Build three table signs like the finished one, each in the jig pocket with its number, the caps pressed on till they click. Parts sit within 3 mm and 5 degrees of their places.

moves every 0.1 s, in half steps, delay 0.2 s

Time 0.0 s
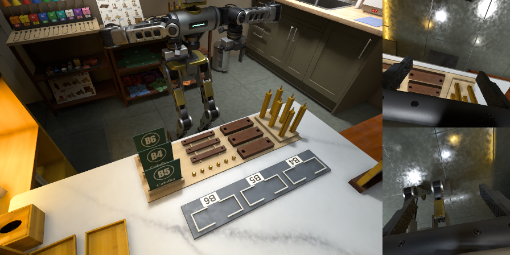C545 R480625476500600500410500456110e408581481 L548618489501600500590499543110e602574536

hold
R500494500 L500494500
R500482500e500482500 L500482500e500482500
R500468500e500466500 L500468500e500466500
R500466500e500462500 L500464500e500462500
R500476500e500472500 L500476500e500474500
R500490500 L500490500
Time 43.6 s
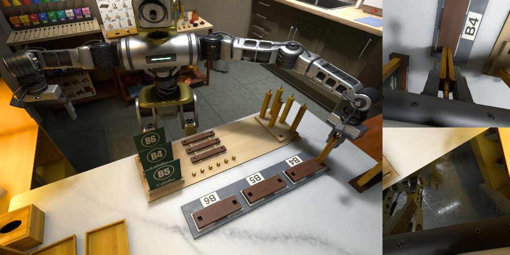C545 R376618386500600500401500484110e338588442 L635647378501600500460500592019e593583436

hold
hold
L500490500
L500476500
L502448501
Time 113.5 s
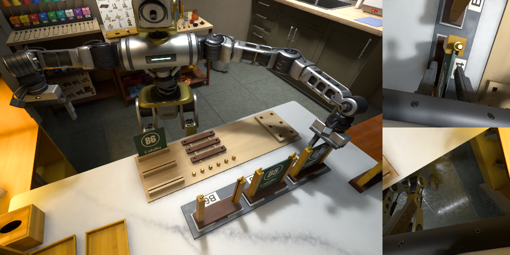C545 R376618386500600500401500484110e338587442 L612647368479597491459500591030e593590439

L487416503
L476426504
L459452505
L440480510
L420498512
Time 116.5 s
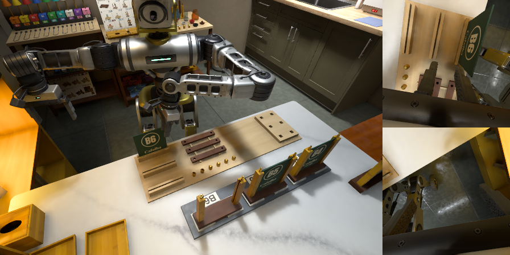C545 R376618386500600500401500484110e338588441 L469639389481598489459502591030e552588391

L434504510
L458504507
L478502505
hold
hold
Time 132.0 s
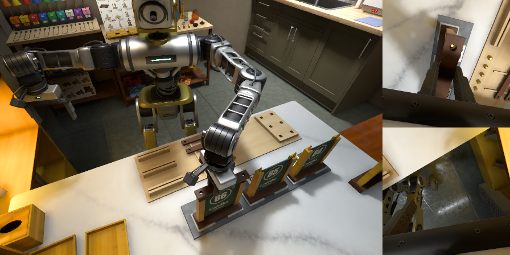C545 R376618386500600500401500484110e338588441 L515631324500600500460500592025e545583389

L500512500
L500510500
L500508500
hold
hold
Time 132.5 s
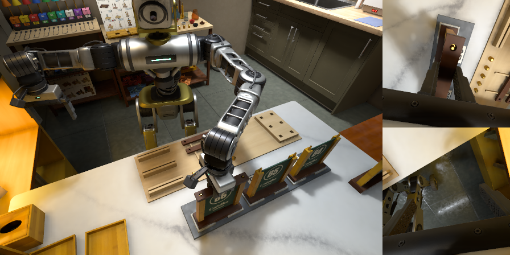C545 R376618386500600500401500484110e338588441 L514635324500600500460500592025e545585389

hold
L500506500
L500512500500500500517
hold
hold
hold
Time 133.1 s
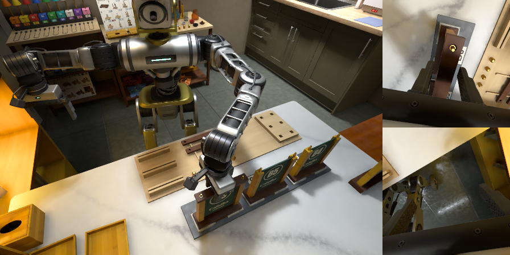C545 R376618386500600500401500484110e338588441 L514637324500600500460500592042e546586389

L500498500
L500488500
L500474503
L500458513
L497454529
L494478555
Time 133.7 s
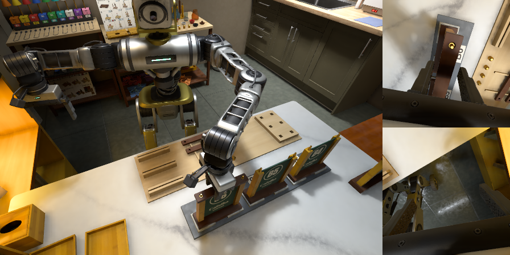C545 R376618386500600500401500484110e338588441 L514633325500600500460500592042e546585389

L491508576
L492532587
L490546590
L488554589
L491558586e543522530
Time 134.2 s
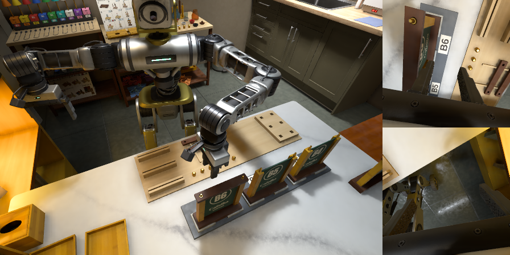C545 R376618386500600500401500484110e338588441 L512633343500600500460501592042e559585395

L491560586e535526529
L491558586e529530527
L491558586e525530526
L489558585e524528525
L489556585
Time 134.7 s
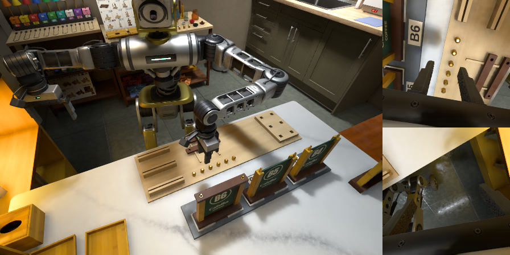C545 R376618386500600500401500484110e338588442 L510648367501600500460500592042e570593404

L491556586
L492556585500498500500
L492556582
L492548572
L493538559
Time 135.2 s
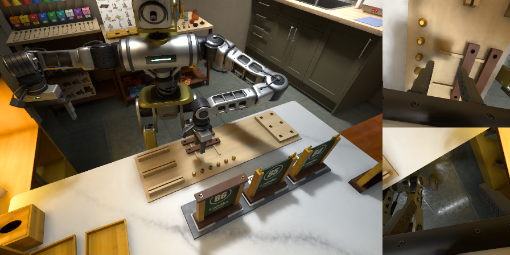C545 R376618386500600500401500484110e338588441 L507664390500600499459501591042e575601410

L494528542
L497518526
hold
L500502503
hold
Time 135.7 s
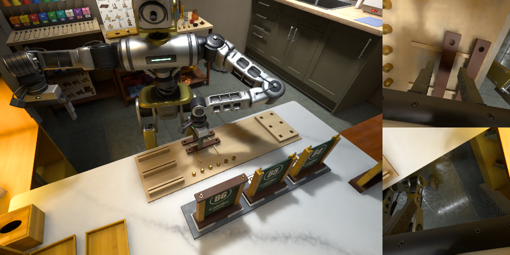C545 R376618386500600500401500484110e338588441 L505672403500600500459501591042e576608414

hold
L500508500
L501520498
L500532500
L500538500
L500530500
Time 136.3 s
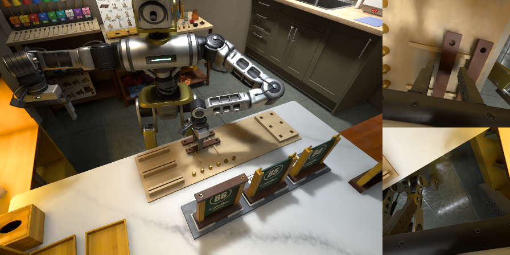C545 R376618386500600500401500484110e338588441 L505676402500600500459500591042e576609414

L500520500
hold
hold
L500500500500500500460
L500500500500500500460
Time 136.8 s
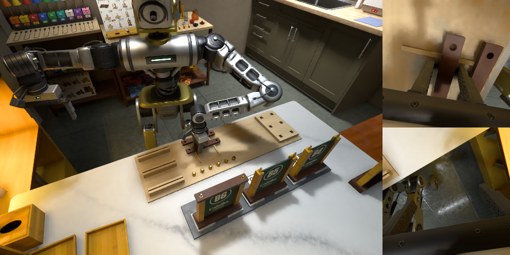C545 R376618386500600500401500484110e338588441 L505682403500600500459500591042e575612415

L500500500500500500460
L500500500500500500490
L500500500500500500490
L500500500500500500490
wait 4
L500490500
L501478498
L509472489
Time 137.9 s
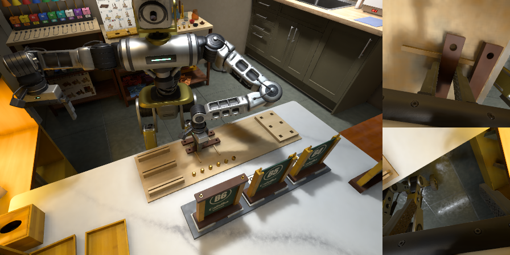C545 R376618386500600500401500484110e338588441 L505682403500600500459500591025e575612415

L521470478
L538458464
L552444450
L560438441e532444521
L561438439
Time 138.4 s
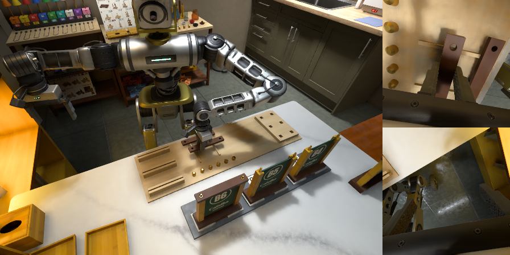C545 R376618386500600500401500484110e338588441 L510673398500600500459500591025e579606417

L561438439
L562438437
L562436437
L561436439
L561438439
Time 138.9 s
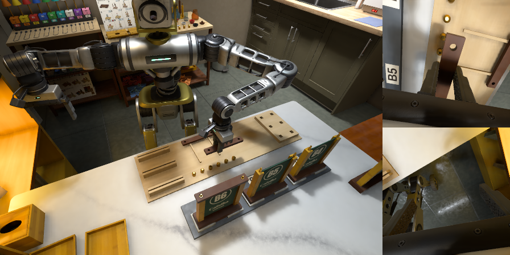C545 R376618386500600500401500484110e338588442 L527656381500600500459500591025e586594423

L561438439
L562438437
L562438437
L565442437
L567452436
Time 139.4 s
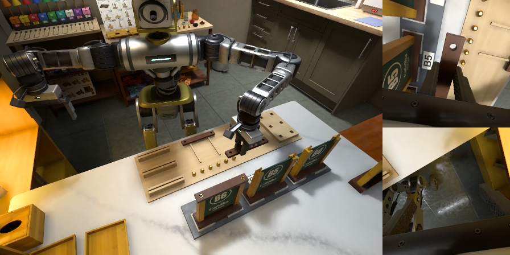C545 R376618386500600500401500484110e338588442 L544638364500600500459500591025e587587423

L561472439
L552490447
L534508466
L517516483498502499500
L507514495
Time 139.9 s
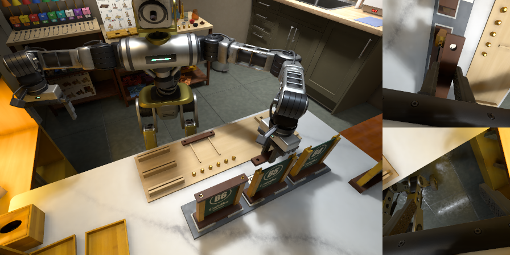C545 R376618386500600500401500484110e338588442 L561628348499600501459499591025e583583416

hold
hold
hold
L500506500501498498500
L500510500
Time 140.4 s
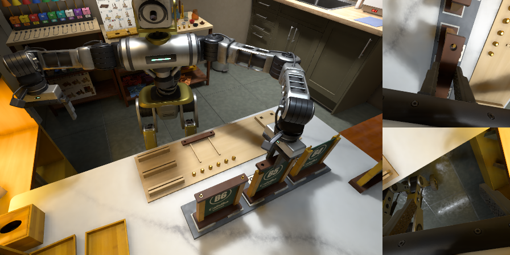C545 R376618386500600500401500484110e338588442 L564630346500600500460500592025e582584416

L498512499
L500512500
L500512500
L500512500
L500510500
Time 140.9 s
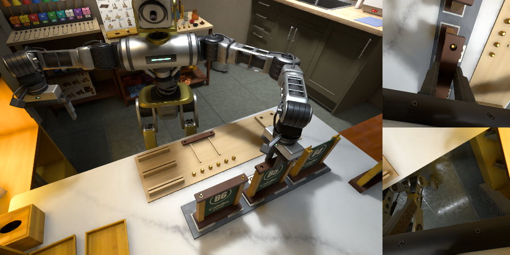C545 R376618386500600500401500484110e338588442 L564633346501600501459500591025e582585415

L500508500
hold
L500502500
hold
hold
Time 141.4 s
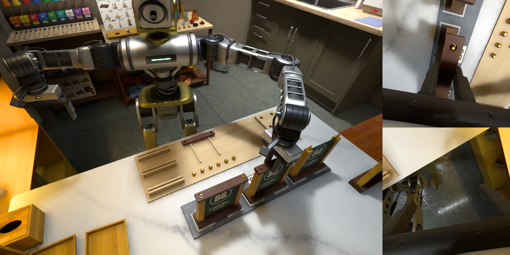C545 R376618386500600500401500484110e338588442 L564635346501600501459500591025e582586415

L500506500
L500510500500500500517
L500508500
hold
hold
L500498500
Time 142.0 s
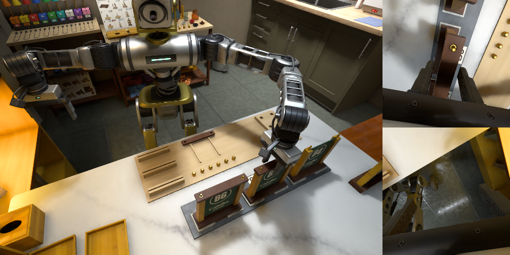C545 R376618386500600500401500484110e338588442 L563637346501600501459500591042e582586415

L500486500e502488501
L499472502
L491460511
L479456522
L461478543
L446506559
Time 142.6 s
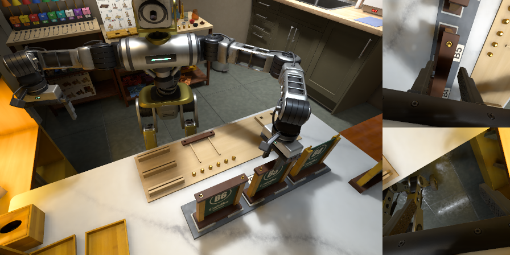C545 R376618386500600500401500484110e338588442 L562630348501600500459500591042e582583416

L438528568
L437540570
L437548570
L438550568
L438550568
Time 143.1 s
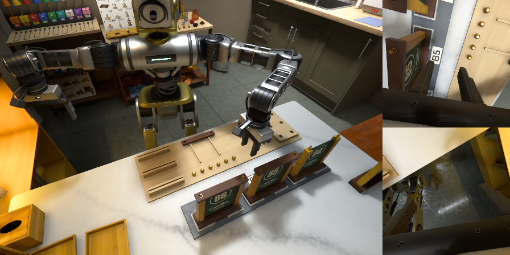C545 R376618386500600500401500484110e338588442 L547635364501600500459500591042e587585423

L438550568e502514504
L439550567e502516501
L439548567e495522493
L438550568500500503500e489526488
L438550568e484528482
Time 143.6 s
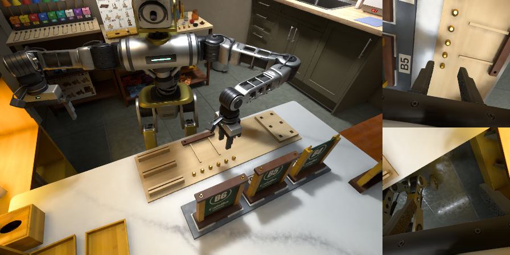C545 R376618386500600500401500484110e338588442 L529649383501600500459500591042e588590425

L438550568e478532474
L439548567
L439548567
L441548565
L447542557
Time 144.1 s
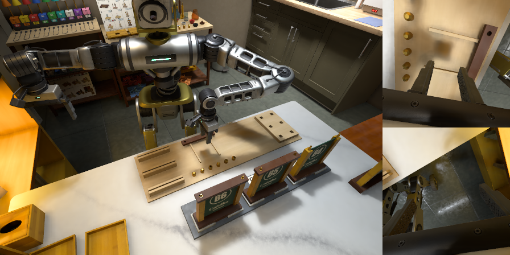C545 R376618386500600500401500484110e338588442 L512662402500600500459500591042e583598419

L455534548
L469524534
L483514520
L492506509
hold
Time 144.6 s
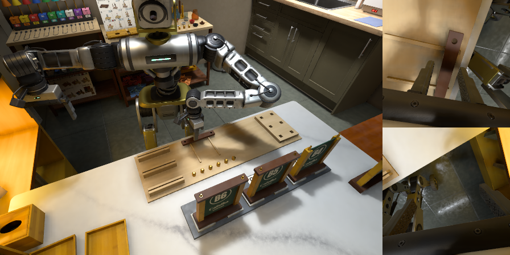C545 R376618386500600500401500484110e338588442 L500672414500600500459500591042e572611412

hold
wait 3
L501502498
hold
hold
hold
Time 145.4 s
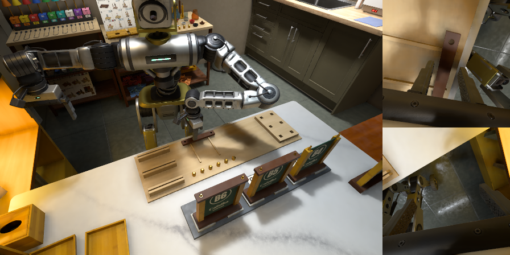C545 R376618386500600500401500484110e338588442 L500672415500600500459500591042e572612412

L500508500
L500520500
L500532500
L498538499
L500530500
L500520500
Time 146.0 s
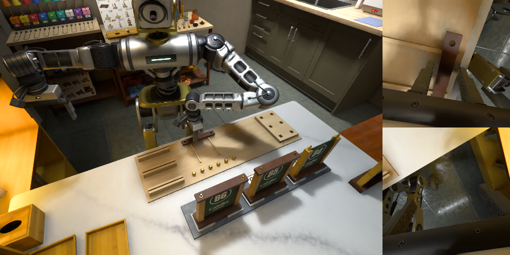C545 R376618386500600500401500484110e338588442 L500677415500600500459500591042e571614413

hold
hold
L500500500500500500460
L500500500500500500460
L500500500500500500466
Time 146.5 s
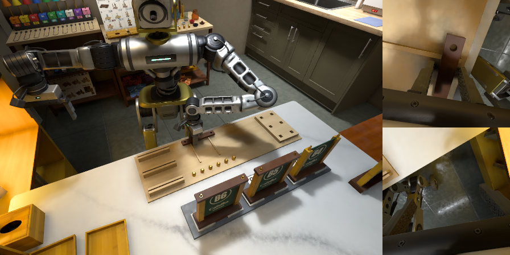C545 R376618386500600500401500484110e338588442 L500681415500600500459500591042e571616414

hold
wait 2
L500490500
L503480500
L514476493
L529476487e526466509
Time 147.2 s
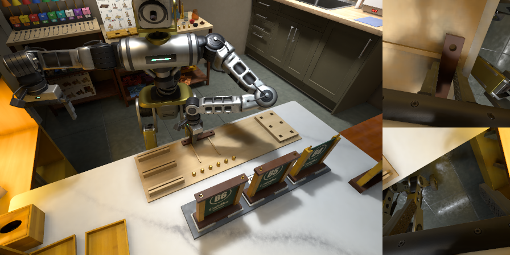C545 R376618386500600500401500484110e338588442 L500681415500600500459500591025e571616413

L553468477
L574460468
L585458464
L589456462
L590454461
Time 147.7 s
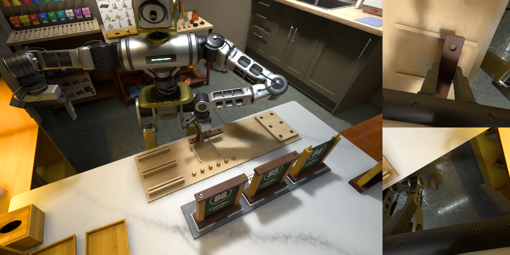C545 R376618386500600500401500484110e338588442 L511672410500600500459500591025e582605420

L590454461
L590456461
L592456462
L592456462
L589456462
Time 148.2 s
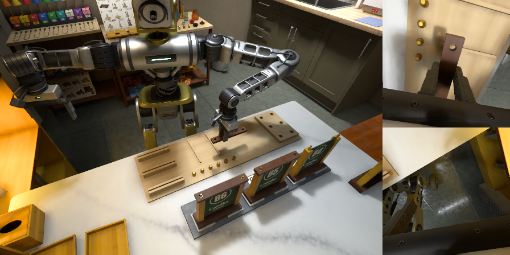C545 R376618386500600500401500484110e338588442 L536660400499600500459500591025e594591441

L589456462
L590456461
L590456461
L592456462
L592454462
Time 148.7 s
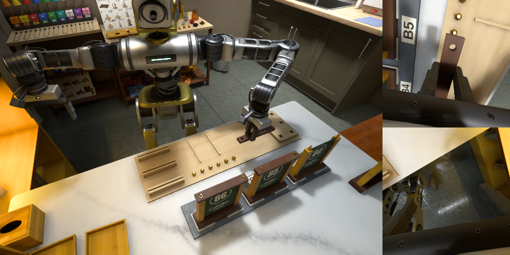C545 R376618386500600500401500484110e338588442 L561647389499600500459499591025e596586452

L589454462
L589456462
Re498500499 L590458461500500497500e496486471
L591460459
L593464460
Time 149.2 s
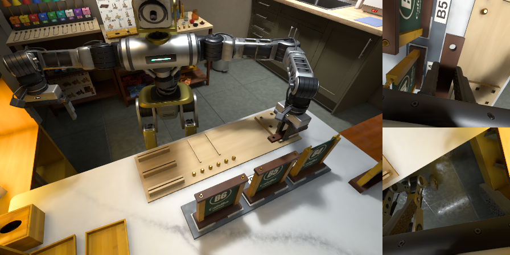C545 R376618386500600500401500484110e338588442 L586635379499600500459499591025e596585450

L583482465
L570496469
L545510480
L523518491
L510514498
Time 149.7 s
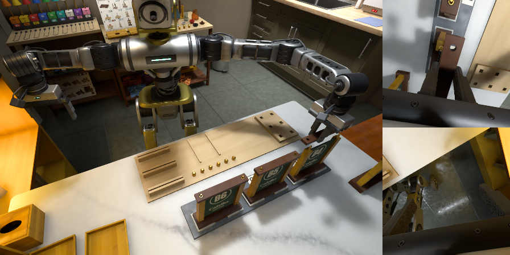C545 R376618386500600500401500484110e338588442 L609628369499600500459499591025e593582439

hold
hold
hold
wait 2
L498504499500502500500
L500510497
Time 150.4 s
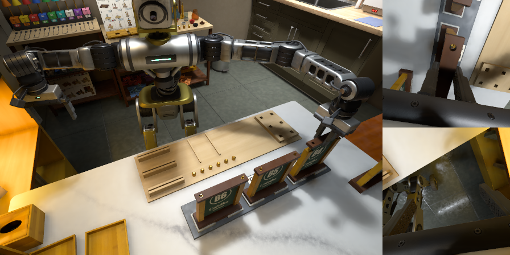C545 R376618386500600500401500484110e338588442 L612630368500600500459500591025e593582437

L501514498
L500512500
L500512500
L500512500
L500510500
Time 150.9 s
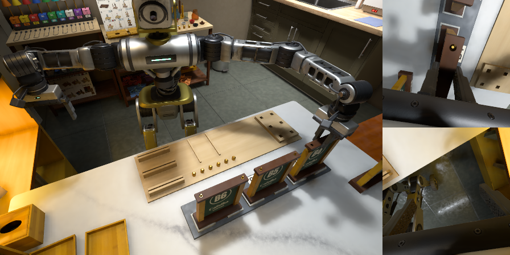C545 R376618386500600500401500484110e338588442 L612633368500600500460500592025e593583437

L500508500
hold
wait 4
L499498502
hold
hold
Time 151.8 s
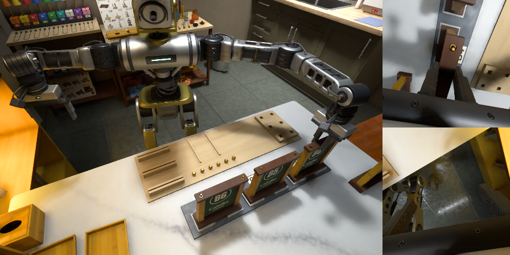C545 R376618386500600500401500484110e338588442 L612635368500600500460500592025e593584437

hold
L500506500
L500512500500500500517
L502510501
hold
hold
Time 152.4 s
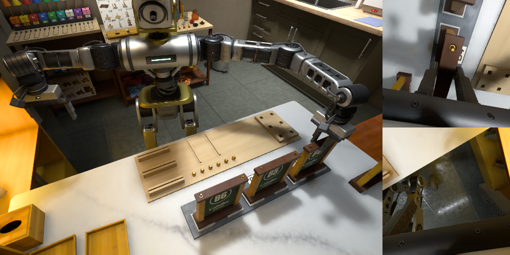C545 R376618386500600500401500484110e338588442 L612636368500600500460500592042e593584438

L500498500
L500486500
L494470501
L475460508
L452458514
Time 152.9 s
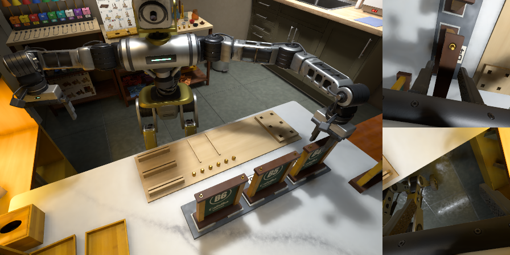C545 R376618386500600500401500484110e338588442 L612634368500600500460500592042e593584438

L427474522
L409496528500500500497
L402522530
L405542530
L413558526
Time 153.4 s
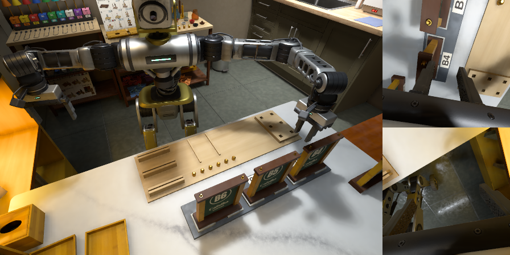C545 R376618386500600500401500484110e338588442 L594628373501600500460501592039e595583444

L421570523e502508507
L427578522e500508500
L430580522500500503497
L430580522
L431578521
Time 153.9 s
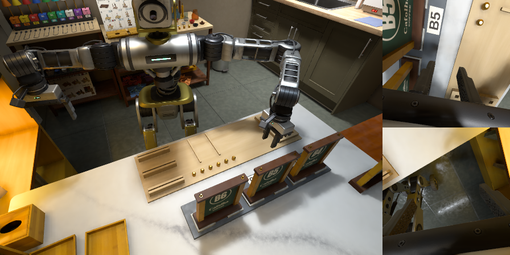C545 R376618386500600500401500484110e338587442 L572646380501600500460500592039e596585448

L431578521
L431578521500500500500
L441570518
L450558516
L465540510
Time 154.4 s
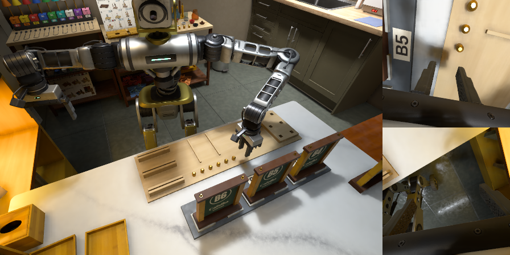C545 R376618386500600500401500484110e338588442 L553668386500600500460500592036e594592442

L478524508
hold
L499502502
hold
hold
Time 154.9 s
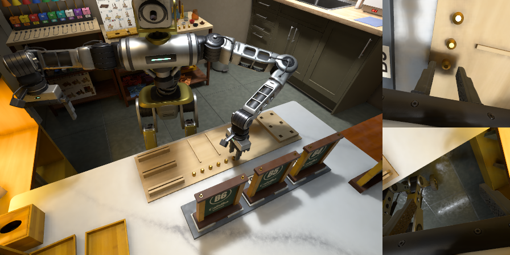C545 R376618386500600500401500484110e338588442 L546676388500600500460500592036e592597438

hold
L500514500e498498493
L500528500
L500530500
L499526502
L499514502
L500504500
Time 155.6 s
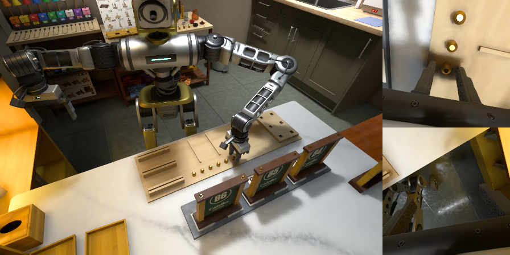C545 R376618386500600500401500484110e338587442 L546681388500600500460500592036e592597436

hold
L500500500500498500464
hold
hold
hold
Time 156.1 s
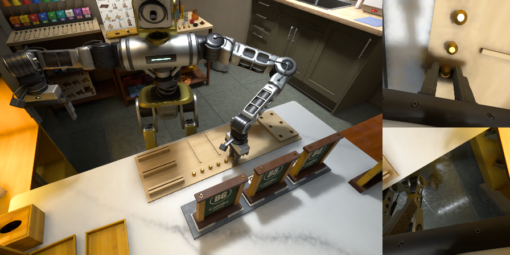C545 R376618386500600500401500484110e338587442 L546683388500600500459500591016e591598436

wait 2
L501486498
L506470499
L525454498
L549444494
L570438491
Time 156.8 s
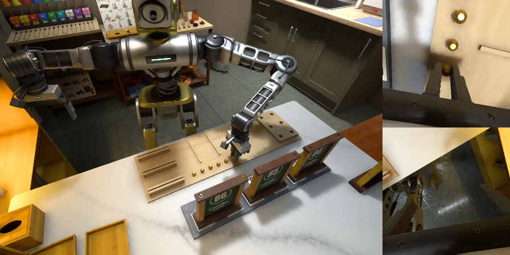C545 R376618386500600500401500484110e338587442 L547678388500600500459500591016e592597437

L584438489
L591440490
L591440490
L591440490
L593440489
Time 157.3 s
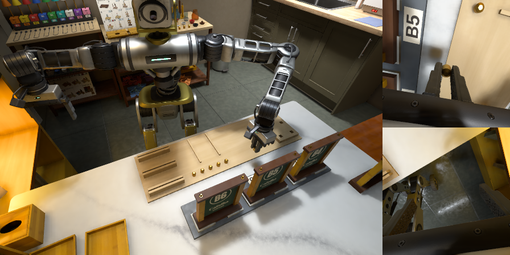C545 R376618386500600500401500484110e338587442 L568661386500600500459500591016e596590449

L593442489
L591442487
L590440489
L590440489
L593442489
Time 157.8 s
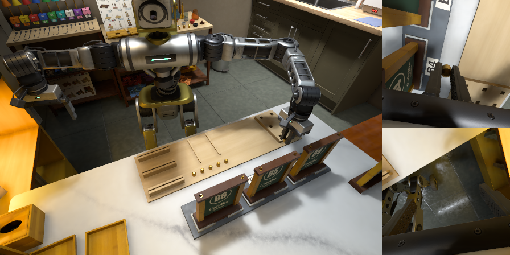C545 R376618386500600500401500484110e338588442 L594645383499600500459499591016e596586455

L593444489
Re498500499 L596446488e495484465
L597452487500500497500e490480455
L590466489
L579480490
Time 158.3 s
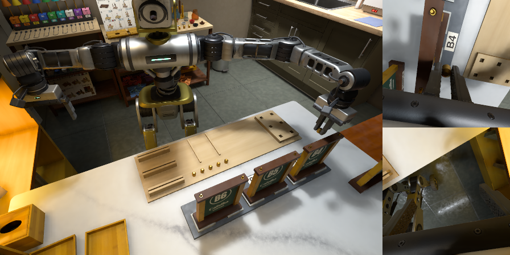C545 R376618386500600500401500484110e338588442 L620629380499600500459500591016e596583449

L556490492
L534496494
L517500498
hold
hold
